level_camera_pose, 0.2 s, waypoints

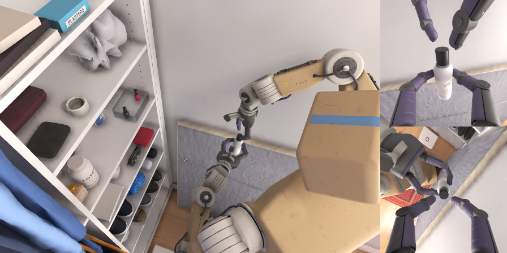R 209 844 587, 1 100 2, -22 -2 98, 31, tips 0 -24 145, 0 23 146. L 207 918 585, 48 24 85, 87 0 -49, 30, tips 0 23 145, 0 -24 146. Camera 2033, 0 81 59, 100 0 0
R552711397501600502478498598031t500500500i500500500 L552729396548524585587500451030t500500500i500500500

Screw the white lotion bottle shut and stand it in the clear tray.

R552718397501600503479497598033t500499500i500502501 L551729396548523585587500451016t500483494i500526490
